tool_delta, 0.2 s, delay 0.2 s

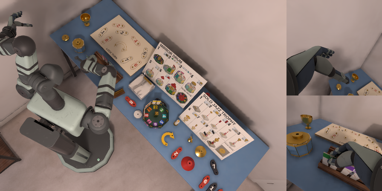R -269 1511 816, -40 82 41, 72 1 69, 1, tips 13 31 105, 21 44 106, 5 46 105, -9 34 55. L -565 1098 823, 65 46 61, 66 7 -75, 81, tips 13 10 103, 18 -89 104, 3 -89 105, -11 -90 102. Base. Camera 1586, 8 94 33, 100 -9 0

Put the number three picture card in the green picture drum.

R506500491500500500499t501512495i498492497m500496498r500500498 L500500500500500500500 B500500500
